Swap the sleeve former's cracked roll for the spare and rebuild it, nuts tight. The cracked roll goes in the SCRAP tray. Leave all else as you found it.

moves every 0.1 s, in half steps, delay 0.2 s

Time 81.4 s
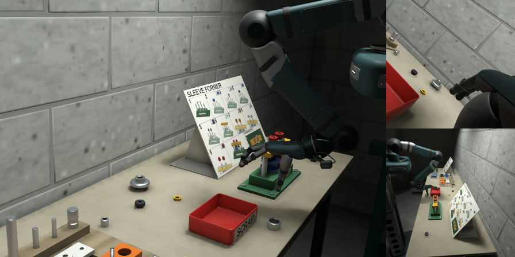C517 R552615524453588508416453527096t515488623i524605624m506606625e541519532

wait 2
Ri501500500
Ri502500500m501500500
Rm502500500
Rm502500500
hold
Ri501500500
hold
Rt500501500i500499500m500499500
R491496511499502497500t500511501i500485501m500488500
R476488528499508490500t500513501i500485501
R460476548496512484500t500514501i500487500m500488500
R447464566494516478500t500513500i500489500m500488500
R444454576494516475500t500513500i500488500m500488500
R449446579492516474500t500512500i500488500m500488500
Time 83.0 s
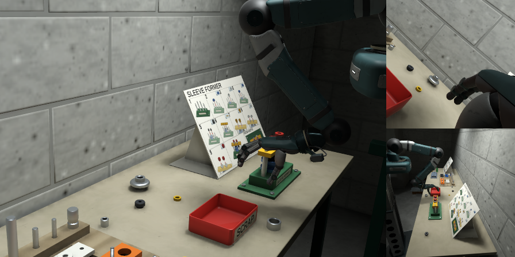C517 R546612531461592510414460533073t515503625i524589625m506592625e541501539

R459438581492516474500t500509500i500495500m500489500
R468432581492516474500t500503500i500497500m500495500
R479428578489516475500t500502500m500496500
R490428576489516475500i500497500
R497444568490514478500t500510498i500494499m500494498
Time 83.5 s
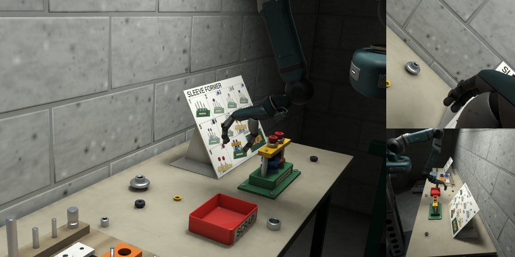C517 R535599549482598507413480546045t515517624i524577625m506577625e551468546

R500466558491512483500t500504500i500498500m500498500
R501494545494508490500t500499500i500502500m500501500
R500518535497506494500
R501524522
R501514510
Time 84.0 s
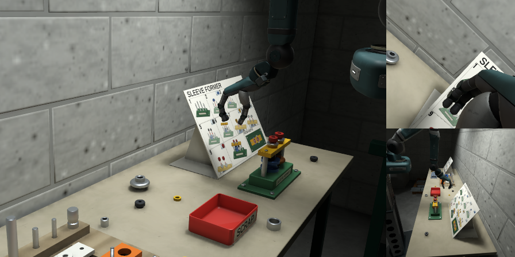C517 R534588566499600500418499557039t515520624i524574625m506574625e565449549

R501504503500500500500
R502500501
hold
B495500498
B482500493
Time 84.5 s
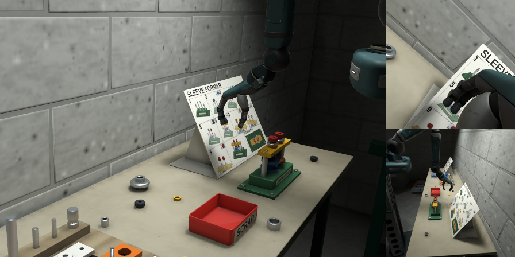C517 R534591568500600500418500558042t515519624i524575625m506575625e565450551

B466500487
B454501483
B449501481
B451501482
B461501486
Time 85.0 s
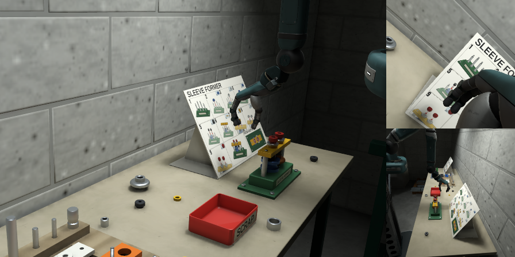C517 R548591567500600500420500560042t515519624i524575625m506575625e578450549

B476500491
hold
hold
hold
hold
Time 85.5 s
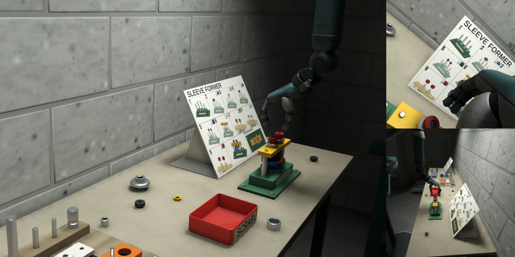C517 R567591566500600500423500564042t515518624i524575625m506575625e595450546

hold
hold
hold
R502476497495508504500
R507450492492516509500
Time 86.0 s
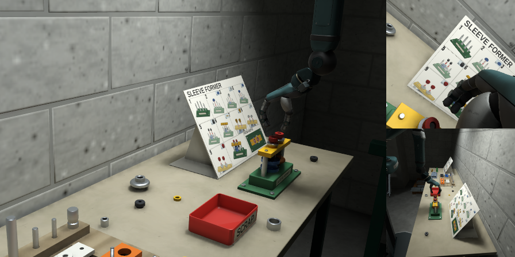C517 R566591566500600500423500564042t515518624i524575625m506575625e595450547

R510434492490522513500
R511432490487524513500
R511432490487524513500
R511438490488522512500
R510454492491518511500
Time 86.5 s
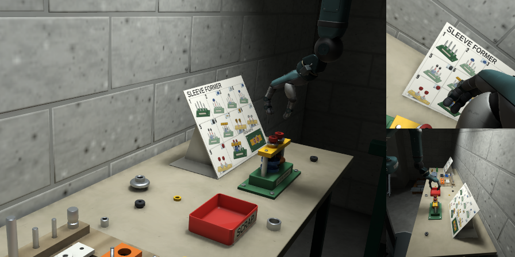C517 R568577563490599492435499576042t515518624i524575625m506575625e605437539

R509470493493514508500
R504486498
hold
hold
R500502500500500500500
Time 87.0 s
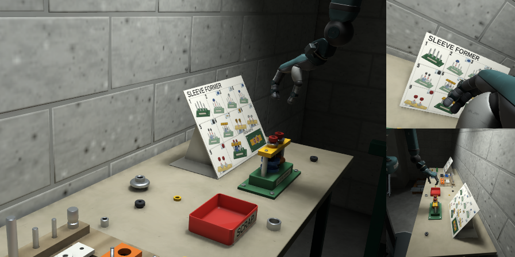C517 R569568562482598488444500583042t515518624i524575625m506575625e611431535

R500508500e500508500
R500522500e501522498
R500540500e500538500
R500552500e495550504
R498556499e491554507
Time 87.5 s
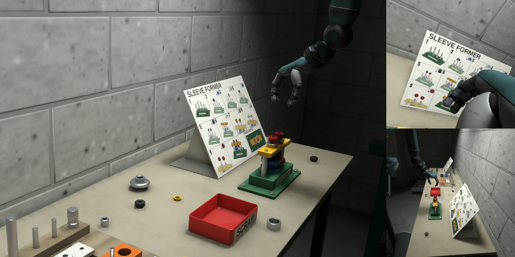C517 R569573562482598488444500583042t515518624i524575625m506575625e610435535

R500550500e495550504
R500544500e499544502
R500540500e501540498
R500540500e501542498
R500538500e504540498
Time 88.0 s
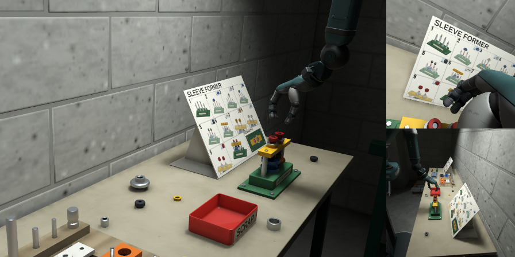C517 R569586562482598488444500583042t515518624i524575625m506575625e609448536

R500528500e511530490
hold
hold
hold
hold
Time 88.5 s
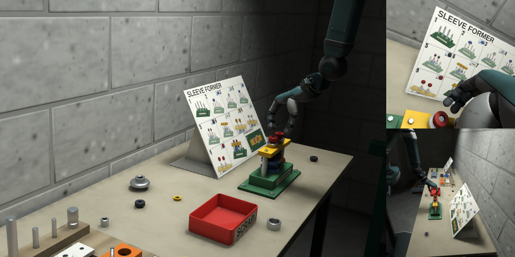C517 R569591562482598488444500583042t515518624i524575625m506575625e611454535

hold
R496510507499504502500
R494520515497508505500
R491528520497510505500
R491530520497510505500
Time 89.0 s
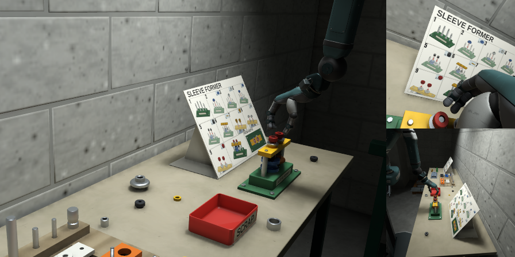C517 R568593563480597488447500585042t515518624i524575625m506575625e609456537

R493526512498506503500
R498522503
R500516500
R502512501
R500506500
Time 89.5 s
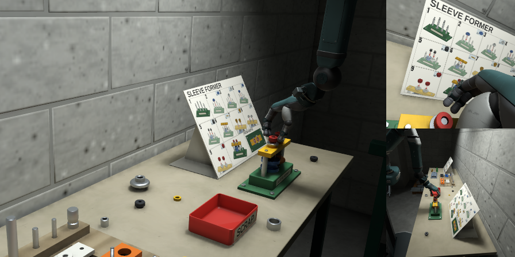C517 R567599565478597487450500587042t515518624i524575625m506575625e604462542

hold
hold
hold
R502502501t500505500i500495500m500496500
R503504502
R503504502500502500500i500495500m500496500
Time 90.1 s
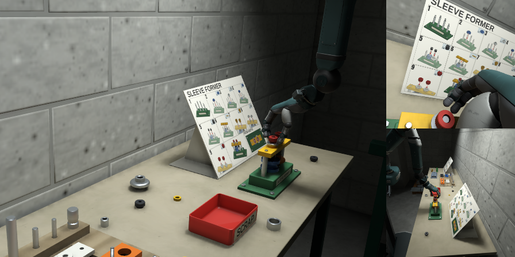C517 R567600566478597487450500587040t515519624i524574625m506574625e604463542

Rt500504500i500495500m500496500
R500500500i500495500m500496500
Rt500503500i500495500m500496500
Rt500504500i500495500m500496500
Rt500504500i500501500m500496500
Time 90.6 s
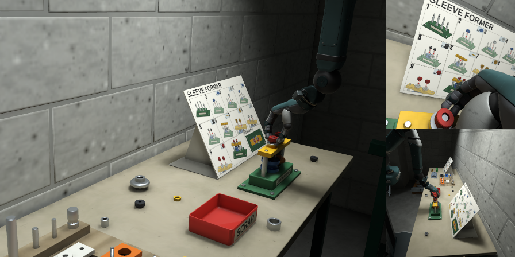C517 R567601566477597487451500587027t515525624i524566625m506567625e604463543

Rt500504500i500501500m500496500
Rt500501500i500498500m501500500
Rt501513496i499490498m500494497
R500500500501498498500t502524492i498485496m499489495
R498500499505488491500t502526490i498486495m499488494
R497498498509476485500t503526490i498485495m500488495
